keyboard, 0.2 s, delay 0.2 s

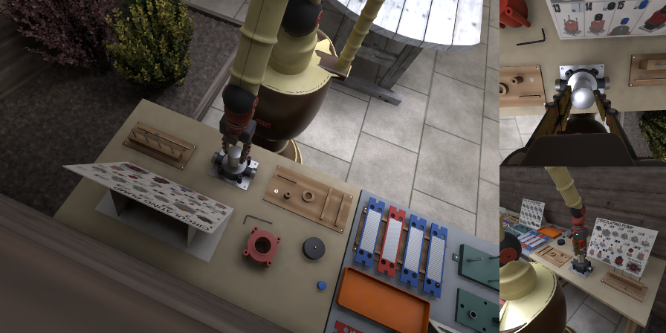R 22 818 427, 0 100 0, -92 0 39, 47. Base. Camera 1756, 8 91 42, 100 -8 0

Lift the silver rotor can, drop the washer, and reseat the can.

> f4 x9
